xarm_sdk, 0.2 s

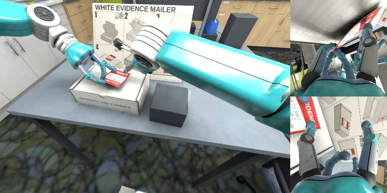R 532 116 119, 72 26 -65, 50 -84 21, 126, tips 0 -74 123, 72 0 123, 0 73 123, 17 0 79. L 431 224 112, -10 -74 -66, 98 5 -21, 85, tips 0 76 122, 11 0 125, 0 -23 123, 6 0 111. Base. Head 14 46. Camera 154 20 352, 67 17 -72, 24 -97 0
right.set_servo_cartesian([531.6, 116.0, 118.8, 161.9, -47.2, 44.2])
right.set_gripper_position(850)
right.move_thumb(0.0, -73.6, 122.7)
right.move_index(72.3, 0.0, 123.1)
right.move_middle(0.0, 73.0, 123.1)
right.move_ring(16.9, 0.0, 78.9)
left.set_servo_cartesian([431.1, 223.6, 111.9, -162.8, 45.9, 105.8])
left.set_gripper_position(576)
left.move_thumb(0.0, 75.8, 122.0)
left.move_index(11.0, 0.0, 124.9)
left.move_middle(0.0, -23.0, 123.3)
left.move_ring(6.3, 0.0, 111.2)
base.move(0.0, 0.0, 0.0)
head.move(13.9, 45.9)

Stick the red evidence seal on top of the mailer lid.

right.set_servo_cartesian([536.8, 123.4, 105.4, 161.9, -47.3, 44.3])
right.move_thumb(0.0, -73.2, 122.9)
right.move_index(71.6, 0.0, 123.5)
right.move_middle(0.0, 72.6, 123.1)
right.move_ring(17.1, 0.0, 79.2)
left.set_servo_cartesian([431.4, 223.8, 110.5, -157.2, 44.2, 109.7])
left.set_gripper_position(578)
left.move_index(-3.4, 0.0, 117.3)
left.move_middle(0.0, -23.4, 122.6)
left.move_ring(9.6, 0.0, 109.1)
base.move(-0.2, 0.0, 0.0)
